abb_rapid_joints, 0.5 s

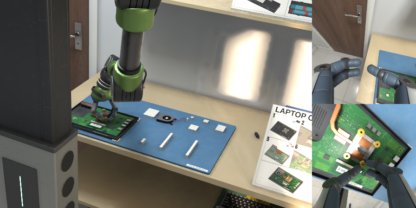R joints -34 13 70 31 -87 83, 437 65 897, 10 -13 -99, 63 -76 16, 11, tips 0 -15 143, 12 13 145, -12 13 145. L joints 42 -13 129 57 -96 58, 461 371 1152, 71 15 -68, 18 -98 -2, 12, tips 0 15 129, 12 -14 130, -12 -14 131. Torso joints 819. Base. Camera -997 -737 1854, 82 33 -47, 41 -91 7
T_ROB_R: MoveAbsJ [-34.4,13.3,70.3,30.7,-87.2,82.7], vmax, fine, tool0;
T_ROB_R: g_MoveTo 10.8;
T_ROB_R: Set_thumb [0.0,-14.9,143.4];
T_ROB_R: Set_index [11.5,12.9,144.8];
T_ROB_R: Set_middle [-11.5,13.1,145.0];
T_ROB_L: MoveAbsJ [41.9,-12.5,129.2,56.6,-96.3,57.8], vmax, fine, tool0;
T_ROB_L: g_MoveTo 12.5;
T_ROB_L: Set_thumb [0.0,15.2,129.3];
T_ROB_L: Set_index [11.5,-14.4,130.1];
T_ROB_L: Set_middle [-11.5,-14.3,130.5];
Set_torso [819.2];
Set_base [0.0,0.0,0.0];

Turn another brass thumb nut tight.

T_ROB_R: MoveAbsJ [-34.7,15.4,67.0,28.2,-95.2,66.1], vmax, fine, tool0;
T_ROB_R: g_MoveTo 15.3;
T_ROB_R: Set_thumb [0.0,-17.0,144.9];
T_ROB_R: Set_index [11.5,15.8,146.4];
T_ROB_R: Set_middle [-11.5,15.6,146.5];
T_ROB_L: Set_thumb [0.0,14.5,129.1];
T_ROB_L: Set_index [11.5,-14.5,130.1];
T_ROB_L: Set_middle [-11.5,-13.7,130.4];
Set_base [-0.1,-0.1,0.0];
